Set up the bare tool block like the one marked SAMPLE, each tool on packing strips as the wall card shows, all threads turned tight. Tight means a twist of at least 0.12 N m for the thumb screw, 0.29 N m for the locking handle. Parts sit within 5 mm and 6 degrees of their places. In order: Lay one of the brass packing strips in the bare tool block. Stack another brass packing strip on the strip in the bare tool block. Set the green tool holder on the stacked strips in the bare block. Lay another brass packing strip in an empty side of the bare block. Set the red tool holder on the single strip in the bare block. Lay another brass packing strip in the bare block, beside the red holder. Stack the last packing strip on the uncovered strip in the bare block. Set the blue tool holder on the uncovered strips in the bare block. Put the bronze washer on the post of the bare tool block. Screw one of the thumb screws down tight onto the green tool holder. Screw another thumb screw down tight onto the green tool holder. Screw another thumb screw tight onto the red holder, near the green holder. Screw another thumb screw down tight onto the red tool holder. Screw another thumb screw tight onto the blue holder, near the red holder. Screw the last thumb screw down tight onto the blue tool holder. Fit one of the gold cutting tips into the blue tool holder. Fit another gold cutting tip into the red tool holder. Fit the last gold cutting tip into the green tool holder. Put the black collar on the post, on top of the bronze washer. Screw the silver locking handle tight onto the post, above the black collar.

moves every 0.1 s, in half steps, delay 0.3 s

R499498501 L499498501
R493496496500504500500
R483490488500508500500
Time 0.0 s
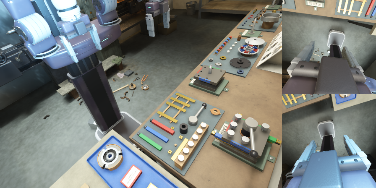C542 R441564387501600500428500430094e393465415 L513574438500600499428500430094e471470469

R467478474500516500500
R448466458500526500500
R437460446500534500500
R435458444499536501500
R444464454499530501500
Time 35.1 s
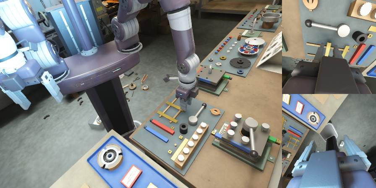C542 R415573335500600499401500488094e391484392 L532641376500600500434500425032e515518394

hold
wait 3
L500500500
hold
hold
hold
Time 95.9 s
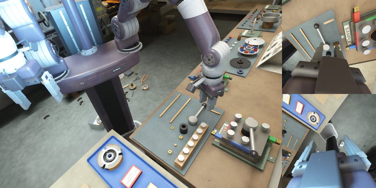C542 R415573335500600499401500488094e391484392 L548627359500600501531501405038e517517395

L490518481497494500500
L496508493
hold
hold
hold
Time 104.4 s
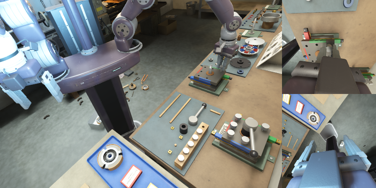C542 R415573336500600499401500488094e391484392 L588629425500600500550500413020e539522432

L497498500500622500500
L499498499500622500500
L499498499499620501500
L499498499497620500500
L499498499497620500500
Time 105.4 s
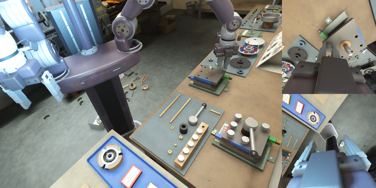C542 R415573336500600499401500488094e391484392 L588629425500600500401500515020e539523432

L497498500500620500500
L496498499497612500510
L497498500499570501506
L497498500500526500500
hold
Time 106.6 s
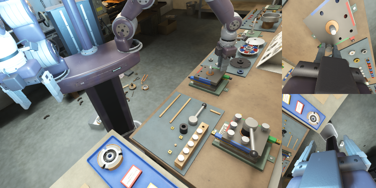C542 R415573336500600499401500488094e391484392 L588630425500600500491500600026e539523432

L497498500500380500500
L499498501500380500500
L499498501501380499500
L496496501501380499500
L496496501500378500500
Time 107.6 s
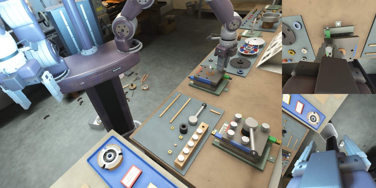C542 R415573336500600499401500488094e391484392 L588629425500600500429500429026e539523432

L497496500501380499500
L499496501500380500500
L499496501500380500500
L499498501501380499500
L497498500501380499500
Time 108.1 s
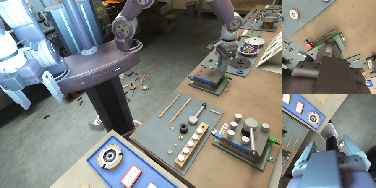C542 R415573336500600499401500488094e391484392 L588629425500600500522500402026e539523432

L497498500501380499500
L497496500501378499500
L497496500501378499500
L497498500501380499500
L497498500501380499500
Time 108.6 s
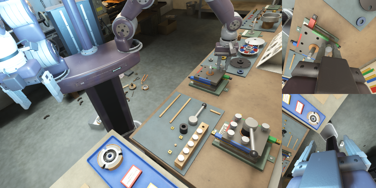C542 R416573336500600499401500488094e391484392 L588629425500600500597500477026e539523432

L497498500501380499500
L499496501500388497474
L499498501499430499500
L496498501500474500500
hold
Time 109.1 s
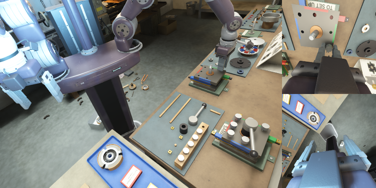C542 R416573336500600499401500488094e391484392 L588629425500600500562500578026e539523432

L496498501500508500500
L496498501500550500500
L496498501500596500500
L496498501499618501500
L496498501499620501500
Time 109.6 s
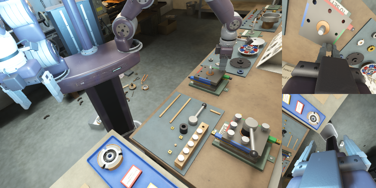C542 R416573336500600499401500488094e391484392 L588629425500600500537500593021e539523432

L496498501499620501500
L497498500499620501500
L499498501499620501500
L499498501499622501500
L499498501499622501500
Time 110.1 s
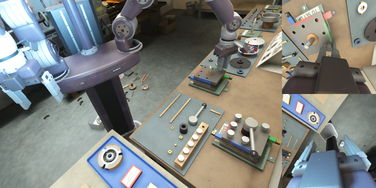C542 R415573335500600499401500488094e391484392 L588629425500600500598500518021e539523432

L499498501499620501500
L499498501500620500500
L499498501500620500500
L500498500499620501500
L500498500499620501500
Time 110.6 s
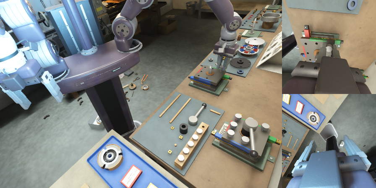C542 R415573336500600499401500488094e391484392 L588629425500600500559500419021e539523432

Re500502500 L500498500499620499500e506494500
L500498500499620499500
L499498499497622500500
L499498499499622501500
L499498499499620501500
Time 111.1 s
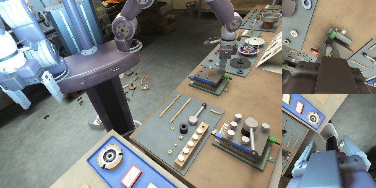C542 R415573336500600499401500488094e391484392 L588630425500600500453500412021e539523432

L499498499499620501500
L499498499497620500500
L499498499497620500500
L499498499500620500500
L497498500500622500500
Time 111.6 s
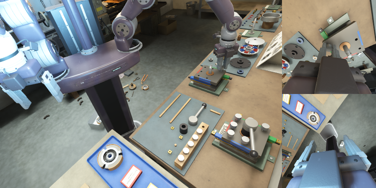C542 R415573336500600499401500488094e391484392 L588630426500600500400500504021e539523432

L496498499499622501500
L496498499499612501510
L496498499497570500506
L497498500499526499500
hold
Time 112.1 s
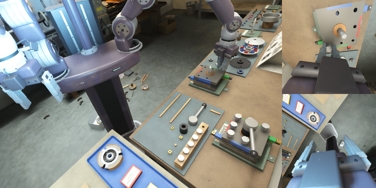C542 R416573336500600499401500488094e391484392 L588630425500600500461500592021e539523432

hold
hold
L499496501500450500500
L497496500500400500500
L497498500500380500500
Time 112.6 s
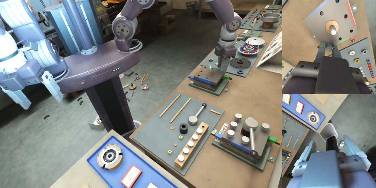C542 R415573336500600499401500488094e391484392 L588630425500600500491500600027e539523432

L497498500501380499500
L497498500503380500500
L497496500500380500500
L499498501500380500500
L497498503500378500500
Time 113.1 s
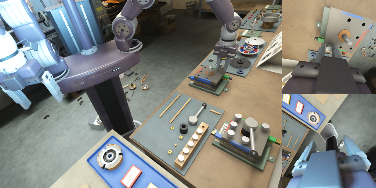C542 R415573336500600499401500488094e391484392 L588630425500600500416500554027e539523432

L497498500501378499500
L497496500501380499500
L497496500500380500500
L496498501500380500500
L497498500500380500500
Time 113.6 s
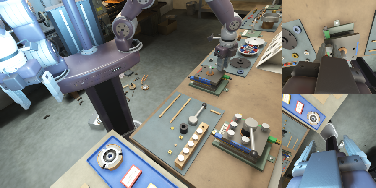C542 R416573336500600499401500488094e391484392 L588630425501600500415500447027e539523432

L497498500500380500500
L497498500500380500500
L497498500500380500500
L497496500501380499500
L497496500501380499500
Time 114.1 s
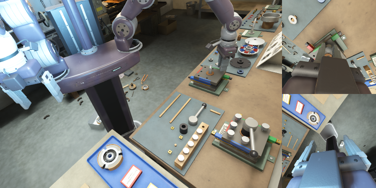C542 R416573336500600499401500488094e391484392 L588630425500600500511500401027e539523432

L497498500500380500500
L499498501500378500500
L499498501500378500500
L497496500501380499500
L497496500501380499500
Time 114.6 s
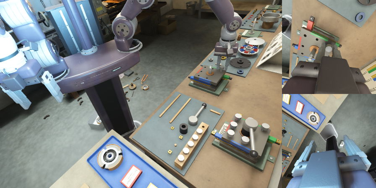C542 R415573336500600499401500488094e391484392 L588630425500600500597500478027e539523432

L497498500501380499500
L499498501501380499500
L499498501500388500473
L497496500500430500500
L497498500500474500500
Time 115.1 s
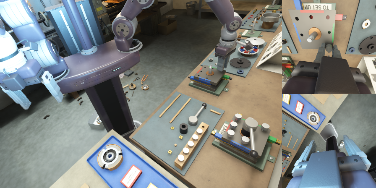C542 R415573336500600499401500488094e391484392 L588630425500600500571500571027e539523432

hold
L497498500500508500500
L497498500500550500500
L497498500500596500500
L497498500500616500500
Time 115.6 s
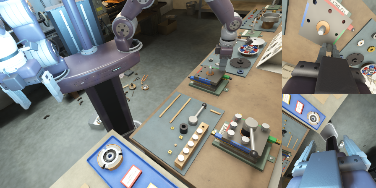C542 R415573336500600499401500488094e391484392 L588630425500600500537500593021e539523432

L497498500499620501500
L497498500499620501500
L497498500497620500500
L499498501497620500500
L499498501499622501500
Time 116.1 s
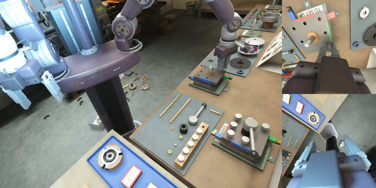C542 R415573336500600499401500488094e391484392 L588630425500600500596500529021e539523432

L499498501500622500500
L499498501499620501500
L499498501499620501500
L499498501500620500500
L499498501500620500500
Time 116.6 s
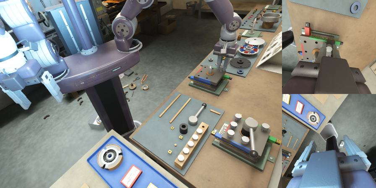C542 R415573336500600499401500488094e391484392 L588630425500600500567500426021e539523432

L500498500500620500500
L500498500500620500500
L499498499497620500500
L499498499497622500500
L499498499499622501500
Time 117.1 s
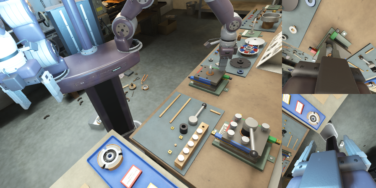C542 R415573336500600499401500488094e391484392 L588630425500600500453500412021e539523432

L499498499500620500500
L499498499497620500500
L499498499497620500500
L497498500499620501500
L497498500500620500500
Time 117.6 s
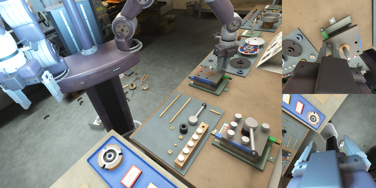C542 R415573336500600499401500488094e391484392 L588630425500600500400500504021e539524432

L497498500497620500500
L497498500499622501500
L497498500500614500510
L497498500500570500506
L497498500500526500500
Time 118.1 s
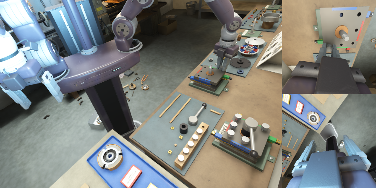C542 R416573336500600499401500488094e391484392 L588630425500600500450500587021e539524432

hold
hold
hold
L497496500500452500500
L497496500500404500500
L497498500500386500500
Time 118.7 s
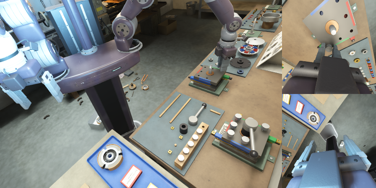C542 R416573336500600499401500488094e391484392 L588630425500600500492500600027e539524432

L497498500501386499500
L497498500501386499500
L497496500501386499500
L499496501500386500500
L497498500500386500500
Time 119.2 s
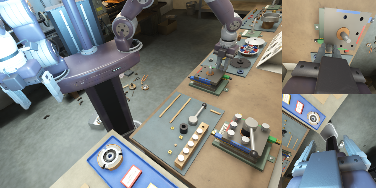C542 R416573336500600499401500488094e391484392 L588630425500600500425500566027e539524432

L497498500500386500500
L497498500501386499500
L497498503501384499500
L496498501500384500500
L497496500500386500500
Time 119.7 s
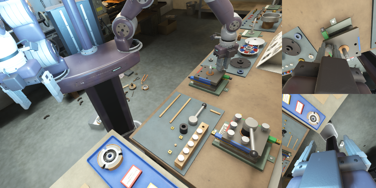C542 R416573336500600499401500488094e391484392 L588630425500600500406500466027e539524432

L497496500500386500500
Re500502500 L497498500500386500500e507496499
L499498501500394500474
L499498501500434500500
L497498500500476500500
